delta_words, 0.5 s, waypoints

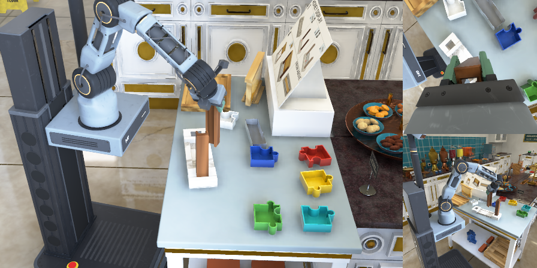R 40 827 1341, 25 82 51, 90 -1 -43, 38. Base. Camera 1909, 0 58 82, 100 0 0

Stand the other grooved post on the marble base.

R left 58 down 12 away 112 ccw 30 tipleft 1 close 37 B500500500
